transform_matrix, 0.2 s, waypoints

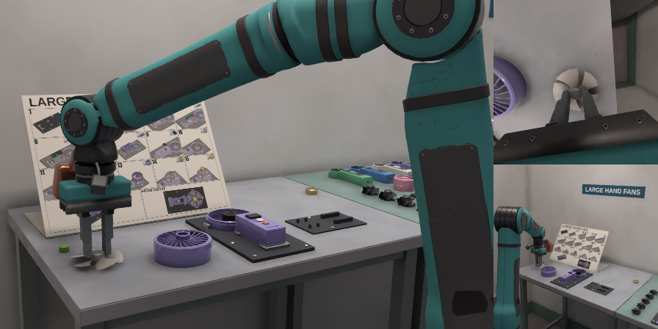R 415 534 26, 0 0 -100, -39 92 0, 22. Camera -556 429 373, 97 -15 -20, -15 -99 2
matrix: -0.919 -0.394 -0.002 0.415 -0.394 0.919 0.000 0.534 0.002 0.001 -1.000 0.026; gripper: 0.022

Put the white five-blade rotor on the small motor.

matrix: -0.909 -0.418 -0.003 0.420 -0.418 0.909 -0.001 0.527 0.004 0.000 -1.000 0.042; gripper: 0.014
